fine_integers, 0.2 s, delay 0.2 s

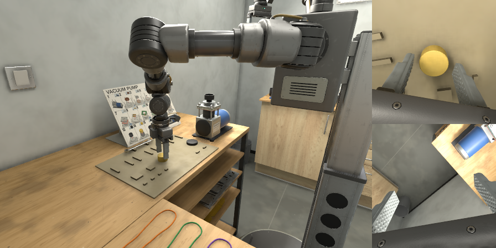R 338 -302 532, 0 0 -100, 53 85 1, 110. L 503 304 41, 0 0 -100, -91 42 0, 57. Base. Camera -8 886 444, 53 -78 -34, -83 -56 0
33770,-30246,53188,8636,30176,89,11000,50262,30354,4116,-16975,26430,-51,5669,0,0,0

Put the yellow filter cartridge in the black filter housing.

33760,-30207,53199,8636,30175,84,11000,50291,30322,3858,-16973,26428,-72,4162,-1,0,-1
